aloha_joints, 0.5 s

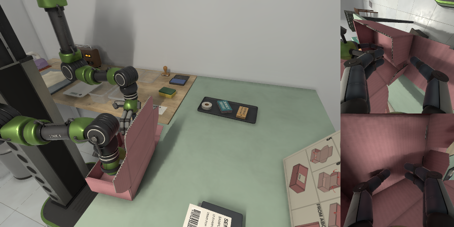R joints -14 6 91 -9 -96 -80, 499 -62 31, 1 53 -85, -7 85 52, 30, tips 0 -24 146, 12 23 147, -12 24 147. L joints -9 -10 111 3 -96 -68, 426 68 68, 20 -68 -71, -11 70 -70, 56, tips 0 37 145, 12 -36 147, -12 -36 147. Torso joints 701. Base. Camera 818 -402 588, -31 74 -59, 93 36 -4
[-0.164, -0.179, 1.941, 0.055, -1.670, -1.187, 0.45, 0.000, 0.037, 0.145, 0.012, -0.036, 0.147, -0.012, -0.036, 0.147, -0.243, 0.108, 1.584, -0.153, -1.672, -1.390, 0.23, 0.000, -0.024, 0.146, 0.012, 0.023, 0.147, -0.012, 0.024, 0.147, 0.701, 0.000, 0.000, 0.000]

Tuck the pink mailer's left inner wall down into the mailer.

[-0.183, -0.437, 2.104, 0.052, -1.542, -0.496, 0.56, 0.000, 0.044, 0.145, 0.012, -0.043, 0.147, -0.012, -0.043, 0.146, -0.241, 0.107, 1.574, -0.152, -1.661, -1.390, 0.33, 0.000, -0.035, 0.148, 0.012, 0.023, 0.147, -0.012, 0.023, 0.147, 0.701, 0.000, 0.000, 0.000]
